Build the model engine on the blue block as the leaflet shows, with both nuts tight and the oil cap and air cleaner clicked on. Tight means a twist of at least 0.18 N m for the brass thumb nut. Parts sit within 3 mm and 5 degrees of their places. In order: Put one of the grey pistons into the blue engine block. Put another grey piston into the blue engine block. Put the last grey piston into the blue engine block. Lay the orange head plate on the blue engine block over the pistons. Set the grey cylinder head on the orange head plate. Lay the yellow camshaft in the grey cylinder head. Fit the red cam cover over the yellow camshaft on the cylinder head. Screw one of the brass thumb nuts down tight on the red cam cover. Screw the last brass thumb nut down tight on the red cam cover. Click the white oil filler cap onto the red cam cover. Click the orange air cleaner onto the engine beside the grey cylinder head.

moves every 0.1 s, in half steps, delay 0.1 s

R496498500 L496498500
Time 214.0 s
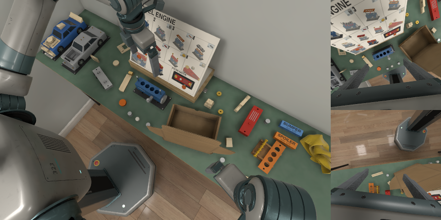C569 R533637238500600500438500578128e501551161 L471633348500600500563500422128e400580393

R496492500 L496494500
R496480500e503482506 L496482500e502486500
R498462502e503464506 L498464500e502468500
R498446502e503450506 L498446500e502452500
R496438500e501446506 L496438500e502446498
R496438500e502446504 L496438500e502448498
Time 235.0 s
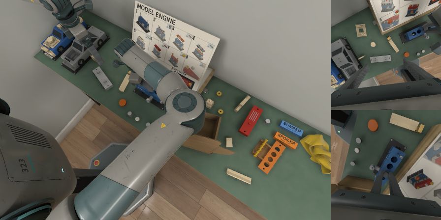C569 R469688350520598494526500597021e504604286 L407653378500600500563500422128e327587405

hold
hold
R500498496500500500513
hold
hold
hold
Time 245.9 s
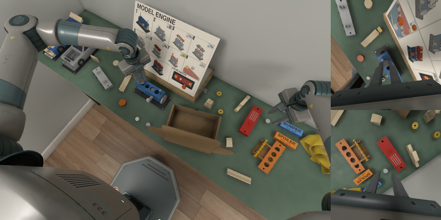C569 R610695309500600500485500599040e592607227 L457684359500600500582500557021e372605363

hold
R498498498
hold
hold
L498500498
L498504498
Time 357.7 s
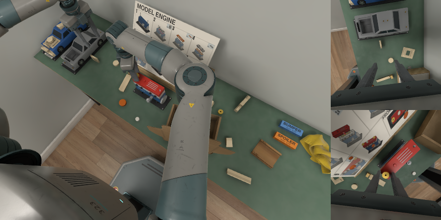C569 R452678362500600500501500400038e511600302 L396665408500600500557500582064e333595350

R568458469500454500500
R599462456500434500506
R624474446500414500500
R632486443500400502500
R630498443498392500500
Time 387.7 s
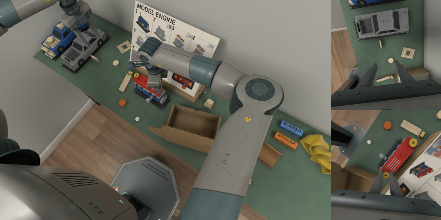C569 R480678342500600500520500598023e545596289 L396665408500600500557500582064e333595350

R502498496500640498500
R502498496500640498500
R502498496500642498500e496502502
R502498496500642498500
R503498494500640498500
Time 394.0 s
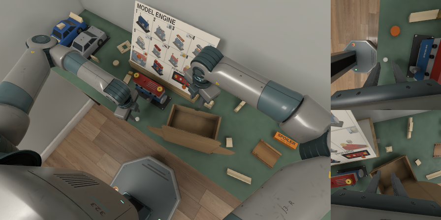C569 R520665320500600501559500419038e578591258 L448697317500600500537500593040e375624359

L498500498
hold
hold
L498520498
L496544498
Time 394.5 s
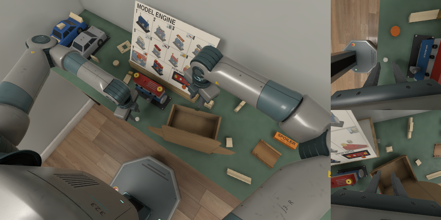C569 R520665321500600501559500419038e578591258 L448698318500600500537500593040e375624359

L494562497
L496566500
L498554498
L500538498
L500518498
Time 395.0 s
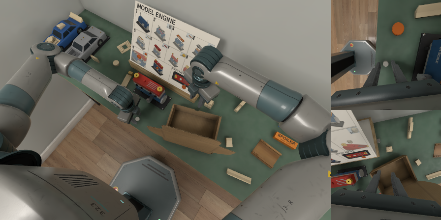C569 R520665321500600501559500419038e578591258 L447710318500600500537500593040e373631357

hold
hold
hold
L498498498500500500460
hold
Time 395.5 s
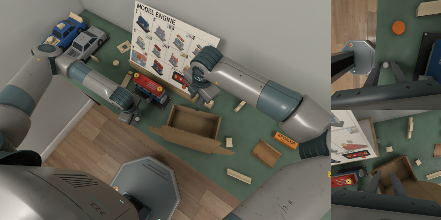C569 R520665321500600501559500419038e578591258 L447712318500600500537500593038e373632356

hold
hold
hold
L500500498
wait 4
L503474506
L506448519e502460516
L515414546
L521394569500502500500
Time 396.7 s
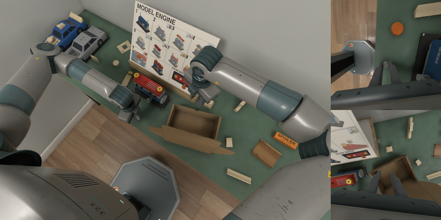C569 R520665321500600501559500419038e578591258 L447708319500600500537500593021e373630357

L526376583500506500500
L527370589500508500500
L532376596500508500500
L540390603500506500500
L544420601e527444511
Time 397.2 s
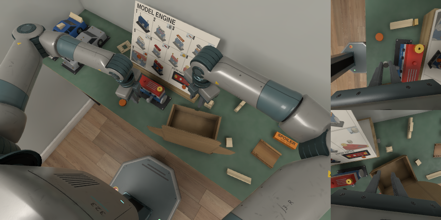C569 R520665321500600501559500419038e578591258 L453683337501600500540500592021e372611362

L543452591500504500500e527460509
L531488566e524484504
L518512540e520506500
L506516517
R498498496 L502510504
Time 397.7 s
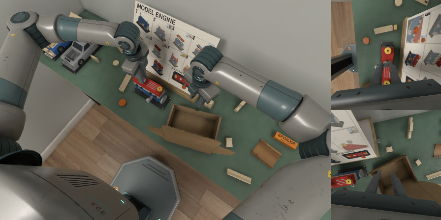C569 R520665321500600501559500419038e578591258 L461674355500600499543501590021e376603364

L500502498502500500500
hold
L500498498
hold
L500500498
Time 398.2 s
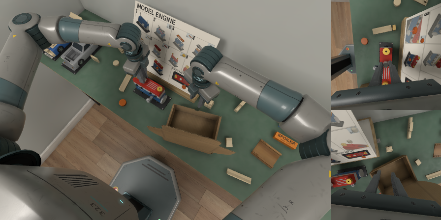C569 R520665321500600501559500419038e578591258 L461675356500600500543500590021e377604364

L500502496
L500506496
L500508498
L500510498
L500512498
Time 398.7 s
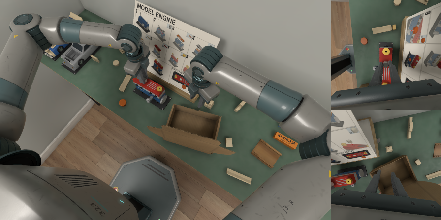C569 R520665321500600501559500419038e578591258 L461677356500600500543500590021e377605364

L500512498
L500516498
L498522498
L498524498
L500524498
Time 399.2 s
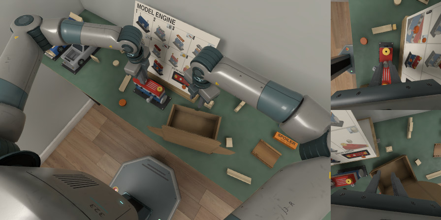C569 R520665320500600501559501419038e578591258 L461678356499600500543500591022e377606364

L502522496
L502526498
L502530498
L502534498
L500534498
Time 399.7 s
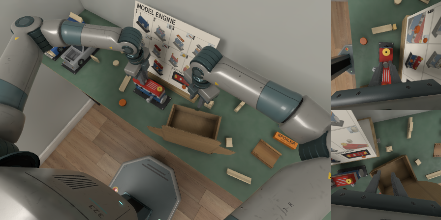C569 R520665320500600501559501419038e578591258 L461679356500600500543500590022e377607363

L500500500
hold
L502500498
L502500498
hold
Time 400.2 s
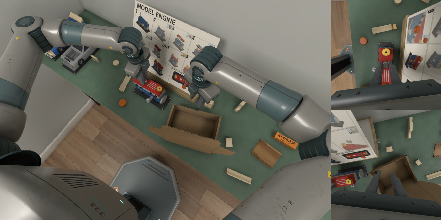C569 R520666321500600501559500419038e578591258 L461679356500600500543500590021e377607363

hold
L502496498
L502494498
hold
hold
hold
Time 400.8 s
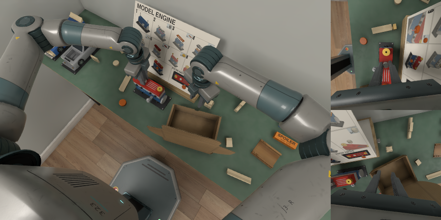C569 R520665321500600501559500419038e578591258 L461679356500600500543500590021e377607363

L500498496
hold
hold
hold
L500498498
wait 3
L500498498500500500513
hold
hold
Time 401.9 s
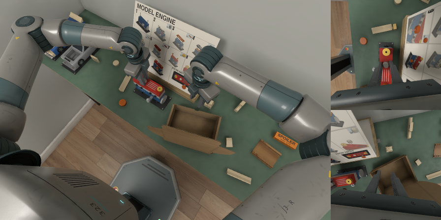C569 R520665321500600501559500419038e578591258 L461679356500600500543500590034e377607363

hold
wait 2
L489478491500498500500
L474460483500492500500
L441454470500474500500
L406466458500452500526
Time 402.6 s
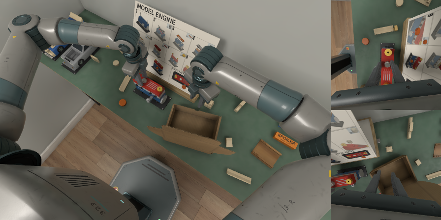C569 R520665321500600501559501419038e578591258 L459675354500600500540500592034e375605363

L380492456500428500500
L368522458500412500500
L378558459500406500500
L398584459498408500500e406540458
L431596467498424502500e439540470
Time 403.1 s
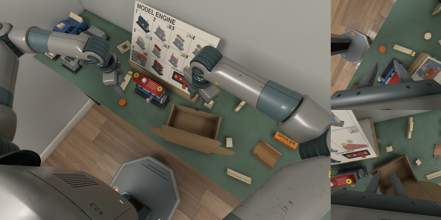C569 R520665321500600501559501419038e578591258 L433679345501600501483499599060e352607358

L458592478498444502500
L481576486500468502500
L493556491
L498532496
hold
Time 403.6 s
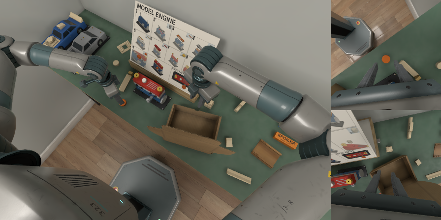C569 R520665321500600501559500419038e578591258 L426696342500600500452500588060e343615353

hold
hold
L498520496
L496544498
L496564498
L498566498
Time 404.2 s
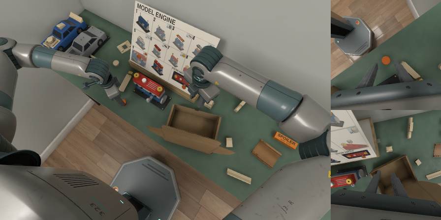C569 R520665321500600501559500419038e578591258 L425701341500600500452500588060e343617352

L498554498
L500536496
L500518496
hold
L500500498
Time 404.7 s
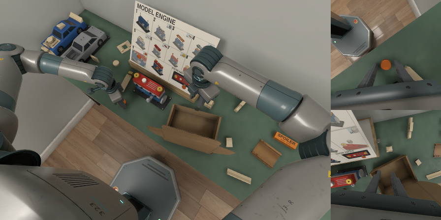C569 R520665321500600501559500419038e578591258 L425712341500600500452500588060e344623351

hold
L500498498500500498460
L500498498500500498460
L500498498500500500460
L500498498500500500490
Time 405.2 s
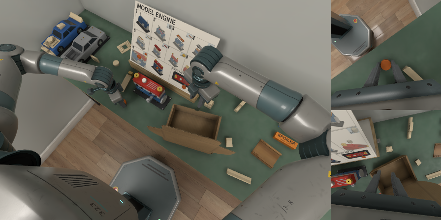C569 R520665321500600501559500419038e578591258 L425712342500600500452500588039e343623351

L500498498500500500490
L500498498500500500490
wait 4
L508478497
L519458494502496500500
L547436491502486500500e544484525
L573424489500474500500e571488531
L596416488500462500500e597486538
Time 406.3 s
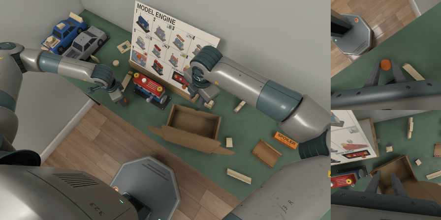C569 R520665321500600501559500419038e578591258 L428706341500600500450500586039e346621352

L608414485500454500500
L612420483500452500500
L610432481500456500500
L601452480500466500500
L584474482500476500500
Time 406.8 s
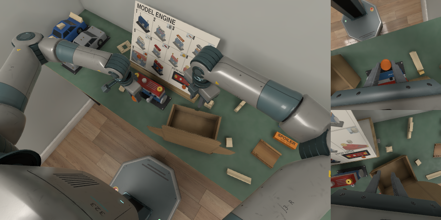C569 R520665321500600501559500419038e578591258 L451689339500600500425500566039e369619360

L558500488
L533516493
L513516495
L504508496
hold
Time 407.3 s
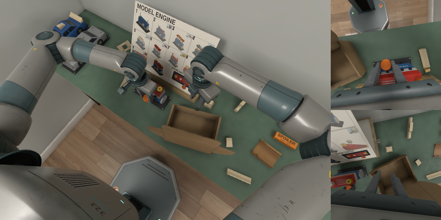C569 R520665321500600501559500419038e578591258 L464688336500600500418500558039e382621361

hold
hold
L498502498
L498506498
L498510500
L500510500
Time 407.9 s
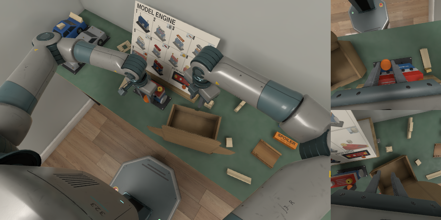C569 R520665321500600501559501419038e578591258 L464690336500600500418500558039e382622360

L500512498
L500512498
L500514498
L500512498
L500516498
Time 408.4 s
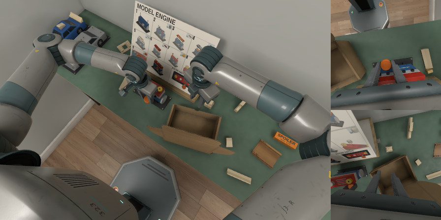C569 R520665320500600501559501419038e578591258 L464692336500600500418500558039e382623360

L500522498
L500526498
L500530498
L500532498
L500534498
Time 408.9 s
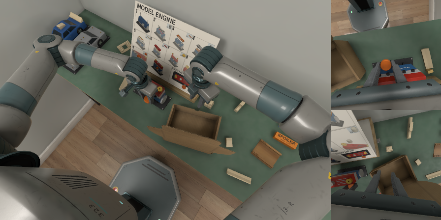C569 R520665320500600501559501419038e578591258 L464693337500600500419500558040e383624360

L498530496
L498526496
R500500500 L500500498500500500500
hold
hold
hold
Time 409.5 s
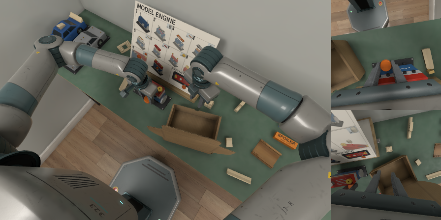C569 R520666321500600501559500419038e578591258 L464694337500600500419500558039e382625360

hold
hold
L500496496
L500492496
hold
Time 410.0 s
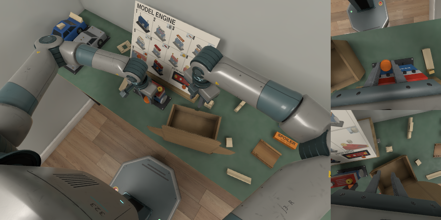C569 R520666321500600501559500419038e578591258 L464694337500600500419500558039e382625360

hold
hold
L498498496
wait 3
L500498498
hold
hold
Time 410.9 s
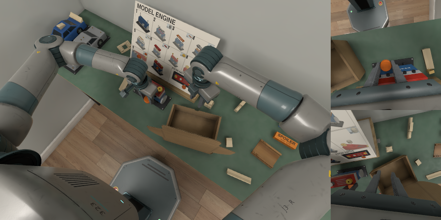C569 R520666321500600501559500419038e578591258 L464694337500600500419500558039e382625360

hold
L500498498500500500516
hold
L498498498
hold
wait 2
